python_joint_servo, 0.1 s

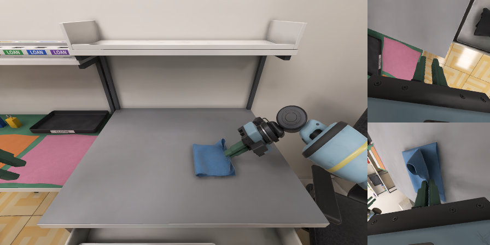R joints 96 41 -55 84 105 -74 32, 597 -156 153, 1 72 -69, 2 -69 -72, 5. L joints 134 79 -71 132 96 -93 -33, 428 334 297, 34 -8 -94, -94 -7 -33, 15. Torso joints 267. Base. Head 0 36. Camera 243 0 542, 81 0 -59, 0 -100 0
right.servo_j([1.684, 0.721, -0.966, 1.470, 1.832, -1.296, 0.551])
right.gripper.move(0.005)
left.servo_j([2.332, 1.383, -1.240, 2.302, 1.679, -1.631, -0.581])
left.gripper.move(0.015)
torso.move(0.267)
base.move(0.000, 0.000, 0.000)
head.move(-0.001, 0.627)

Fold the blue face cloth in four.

right.servo_j([1.682, 0.721, -0.963, 1.469, 1.835, -1.295, 0.549])
right.gripper.move(0.000)
head.move(-0.002, 0.630)
